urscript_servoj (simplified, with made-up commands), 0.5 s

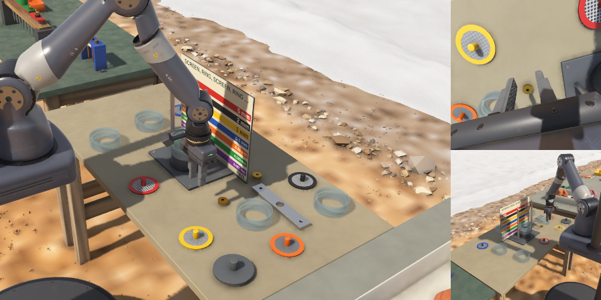R joints 28 54 91 1 34 -30, 454 -209 114, 1 1 -100, -1 100 1, 34. Torso joints 581. Base. Camera -227 -1226 975, 51 67 -53, 81 -58 5
servoj([0.4932, 0.9505, 1.5885, 0.0132, 0.5994, -0.5182])
rq_move(176)
set_torso([0.581])
set_base([0.000, 0.000, 0.0000])

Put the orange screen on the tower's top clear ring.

servoj([0.7189, 1.0903, 1.3570, 0.0056, 0.6895, -0.7368])
